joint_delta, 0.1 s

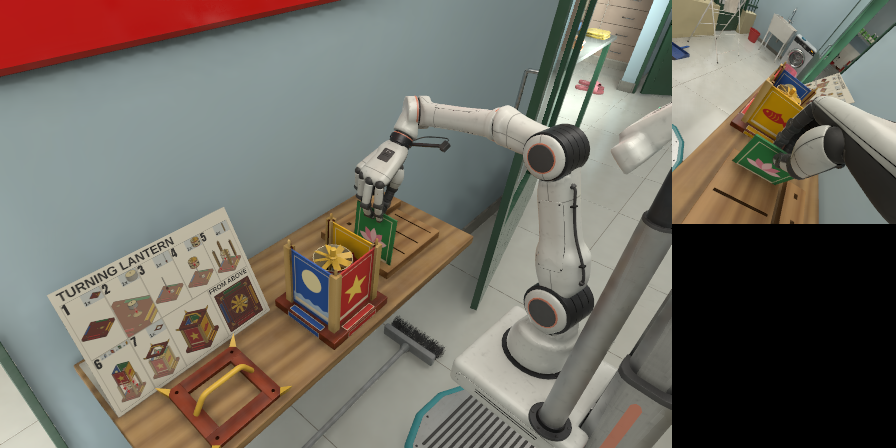R joints 7 14 91 8 106 -143, 550 95 179, -1 11 -99, -10 99 11, 1, tips 21 55 177, 34 76 178, 9 77 178, -14 57 93, -30 55 84. Torso joints 389. Base. Camera -145 899 948, 58 -54 -61, -66 -75 3

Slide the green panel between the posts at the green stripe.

R500500499499501500499t501514495i498493497m499494497r500500497l501500496 B500500500
